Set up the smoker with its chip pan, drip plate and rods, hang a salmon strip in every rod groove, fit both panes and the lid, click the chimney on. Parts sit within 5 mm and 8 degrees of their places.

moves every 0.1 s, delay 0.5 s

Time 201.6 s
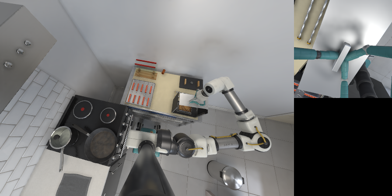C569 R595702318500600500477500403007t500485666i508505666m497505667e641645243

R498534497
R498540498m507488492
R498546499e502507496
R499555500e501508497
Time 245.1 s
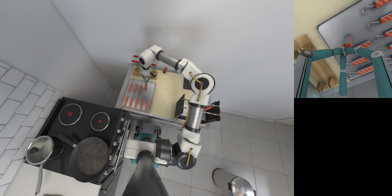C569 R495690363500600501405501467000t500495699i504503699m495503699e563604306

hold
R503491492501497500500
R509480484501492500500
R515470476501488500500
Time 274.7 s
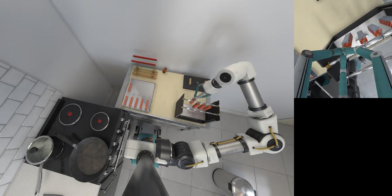C569 R584664316492600503522505402000t500495699i504502699m496503699e634626245

R496505488
R496505489
R497504490
R497503493
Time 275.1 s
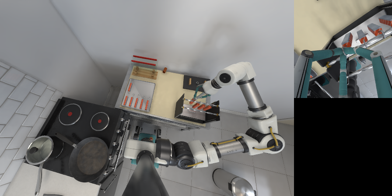C569 R584665315492600503522505402000t500495699i504502699m496503699e634627244

R497502495t500505498
Rt500502498i497498498m503497498
R498500498t500496500i503502500m497501500
Rt500492500i507504500m493503500
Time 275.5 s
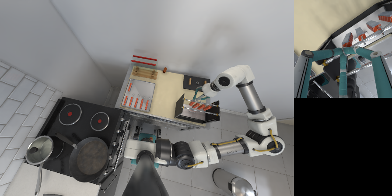C569 R583666312492600503522505403000t500495699i504502699m496503699e635628242

Ri507504501
Rm496503500
hold
hold
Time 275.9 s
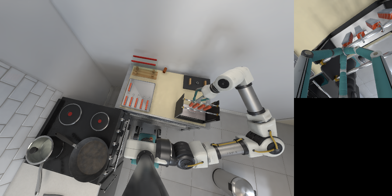C569 R582668310492600503522505402000t500495699i504502699m495503699e635629241

hold
hold
hold
hold
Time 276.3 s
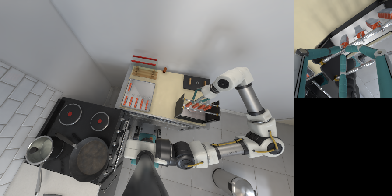C569 R582668310492600503522505402013t500487699i511506700m489506699e636629241

hold
hold
hold
R498489499
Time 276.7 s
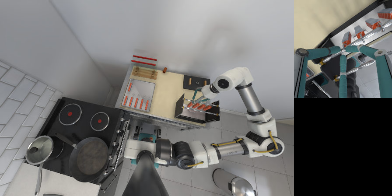C569 R582668310492600503522505402014t500487699i511507700m489507699e636629241

R495480501500501500500i499499499m500499500
R486477506500504500500i500500499e494485510
R475481513500508500500i499500500
R461488522499513499500i500500501
R449493529499516499500
